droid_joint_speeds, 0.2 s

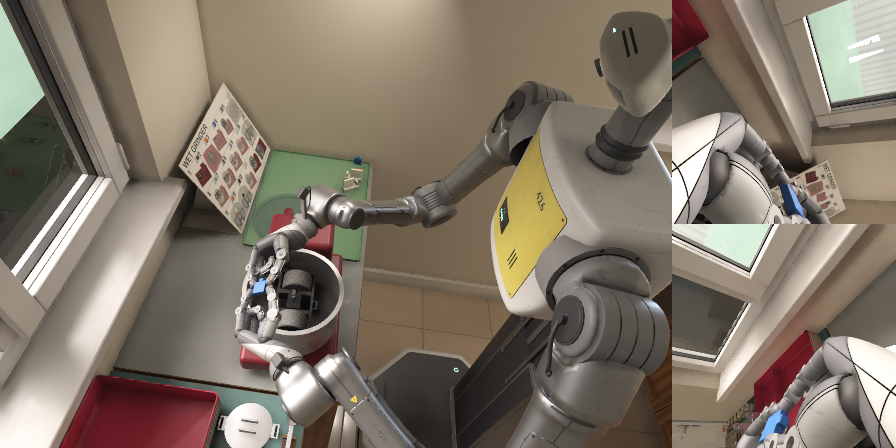R joints 14 12 -30 114 40 -48 96, 583 60 320, 0 100 0, 87 0 -49, 11, tips 16 32 134, 16 71 135, 7 48 67, -11 47 60. L joints 7 34 -27 118 58 -27 97, 582 90 318, 13 -98 17, -87 -3 50, 17, tips 15 -28 134, 16 -74 136, 7 -47 80, -11 -43 71. Torso joints 901. Base. Camera 433 550 1101, 2 -65 -76, -99 -12 8

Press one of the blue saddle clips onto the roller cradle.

[0.00, 0.00, 0.00, 0.00, 0.00, 0.00, 0.00, 1.00, 0.000, 0.000, 0.000, 0.000, 0.000, 0.000, 0.000, 0.000, 0.000, 0.000, 0.000, 0.000, 0.00, 0.00, 0.00, 0.00, 0.00, 0.00, 0.00, 1.00, -0.004, 0.002, 0.003, 0.000, 0.010, 0.001, 0.000, 0.000, 0.000, 0.000, 0.000, 0.000, 0.000, 0.000, 0.000, 0.00]
